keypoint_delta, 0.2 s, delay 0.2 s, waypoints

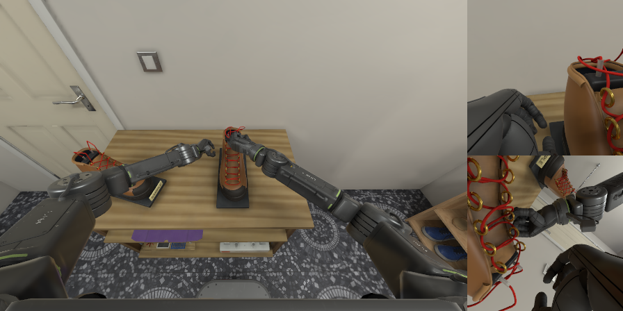R 16 473 499, -11 7 99, -99 0 -11, 6, tips 15 26 90, 15 53 92, 5 36 63, -9 33 56, -18 33 50. L -87 596 523, 58 79 20, 23 8 -97, 6, tips 14 -26 90, 15 -53 92, 5 -37 62, -8 -34 56, -18 -33 50. Base. Head 0 50. Camera 718, 0 77 64, 100 0 0

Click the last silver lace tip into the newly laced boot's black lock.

R509483496516528496508520500t500500500i500501499m500500500r500500500l500500500 L506475488475513518481507510t500500500i500500500m500500500r500500500l500500500 B500500500 E500500
